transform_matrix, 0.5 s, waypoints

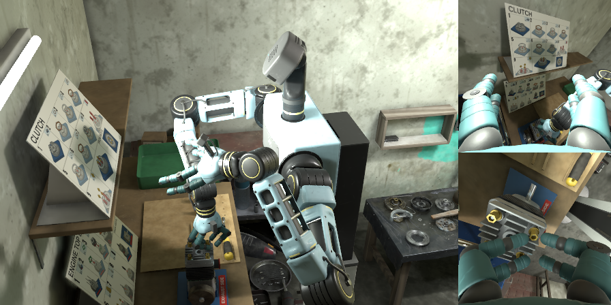R 317 46 207, -3 9 -100, -93 -36 0, 14, tips 19 -15 109, 19 15 109, -19 14 109, -19 -14 109. L 385 204 640, 74 -59 -32, -54 -81 23, 112, tips 19 66 131, 19 -66 131, -19 -66 131, -19 66 131. Base. Camera 399 1167 1305, -11 -83 -55, -99 16 -3
right matrix: 0.358 -0.933 -0.032 0.317 -0.929 -0.359 0.086 0.046 -0.092 -0.001 -0.996 0.207; gripper: 0.014; thumb: 0.019 -0.015 0.109; index: 0.019 0.015 0.109; middle: -0.019 0.014 0.109; ring: -0.019 -0.014 0.109
left matrix: 0.400 -0.541 0.740 0.385 -0.002 -0.807 -0.590 0.204 0.916 0.235 -0.324 0.640; gripper: 0.112; thumb: 0.019 0.066 0.131; index: 0.019 -0.066 0.131; middle: -0.019 -0.066 0.131; ring: -0.019 0.066 0.131
base: 0.000 0.000 0.000

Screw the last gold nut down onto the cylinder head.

right matrix: 0.815 -0.575 -0.076 0.308 -0.572 -0.818 0.052 0.039 -0.092 0.001 -0.996 0.206; thumb: 0.019 -0.014 0.109; index: 0.019 0.015 0.110; middle: -0.019 0.014 0.108
left matrix: 0.399 -0.542 0.740 0.385 -0.003 -0.807 -0.590 0.204 0.917 0.233 -0.324 0.640
